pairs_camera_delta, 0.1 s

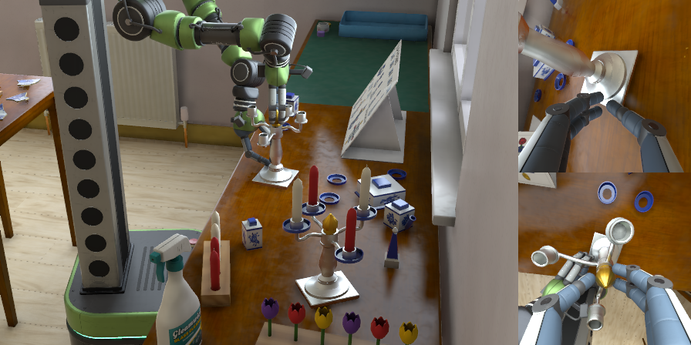R 43 -143 1712, 0 88 47, 1 47 -88, 23, tips 0 -22 145, 12 19 147, -12 18 147. L 27 -37 1829, 50 86 -13, -78 50 37, 4, tips 0 11 146, 12 -10 146, -12 -10 146. Base. Camera 1578, 0 -88 -47

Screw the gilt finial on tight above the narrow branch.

R: position x=+1 y=+1 z=+0 rotation rx=+0.1 ry=+25.1 rz=+13.8 grip=-19 thumb thumb_x=+0 thumb_y=+9 thumb_z=-3 index index_x=+0 index_y=-8 index_z=-3 middle middle_x=+0 middle_y=-8 middle_z=-3 | L: position x=-2 y=+4 z=+5 rotation rx=+0.4 ry=-0.2 rz=+0.3 grip=+18 thumb thumb_x=+0 thumb_y=+17 thumb_z=+5 index index_x=+0 index_y=+0 index_z=+0 middle middle_x=+0 middle_y=+0 middle_z=+1 | base forward=+0 left=+0 turn_left=+0.0
